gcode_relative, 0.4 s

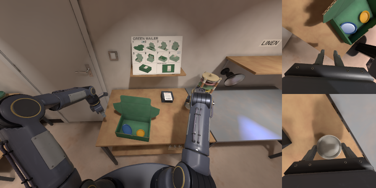R 585 -566 56, 14 -10 -98, -58 -81 0, 83. L 515 215 169, -5 -17 -98, -88 -46 13, 30. Base. Camera 57 -13 767, 73 -10 -68, -13 -99 0

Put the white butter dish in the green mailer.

T1 G91 G1 X-47.8 Y93.2 Z33.0 A-0.1 B0.1 C0.5 S77.7
T2 G91 G1 X-0.2 Y0.7 Z-0.1
